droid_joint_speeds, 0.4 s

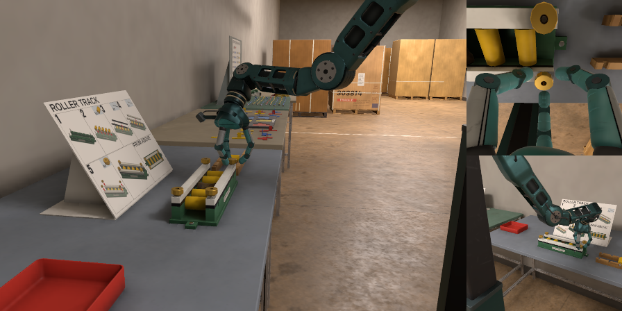R joints 27 29 64 40 -92 94, 523 -147 81, -1 0 -100, -48 -88 0, 38, tips 0 -27 152, 23 14 153, -24 14 152. Torso joints 827. Base. Camera 328 916 349, 17 -96 -23, -98 -18 0

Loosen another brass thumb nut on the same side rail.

[-0.17, -0.42, 0.68, -0.74, 0.99, 2.03, 0.75, 0.000, 0.000, 0.000, 0.000, 0.000, 0.000, 0.000, 0.000, 0.000, 0.000, 0.000, 0.000, 0.000]
